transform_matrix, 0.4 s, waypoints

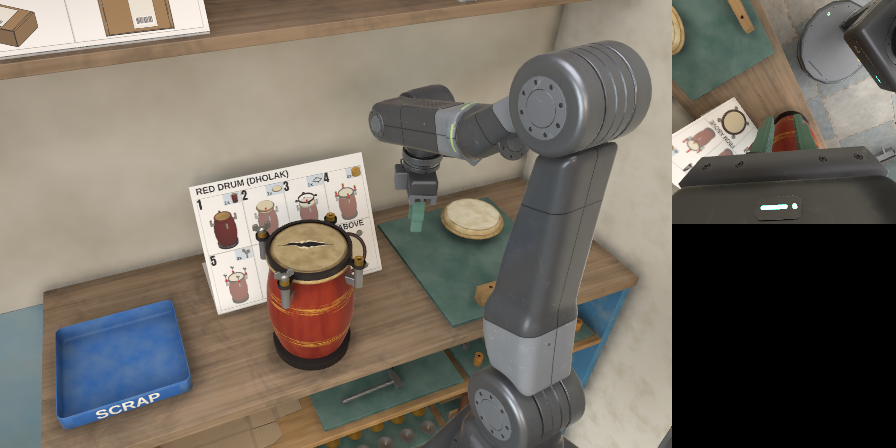R 410 -155 330, 0 0 -100, -74 67 0, 28. Base. Camera -112 510 967, 59 -52 -62, -66 -75 0
matrix: -0.670 -0.743 0.000 0.410 -0.743 0.670 -0.005 -0.155 0.003 -0.003 -1.000 0.330; gripper: 0.028
base: 0.000 0.000 0.000

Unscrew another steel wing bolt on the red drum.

matrix: -0.522 -0.853 -0.002 0.454 -0.853 0.522 0.000 -0.018 0.001 0.001 -1.000 0.339
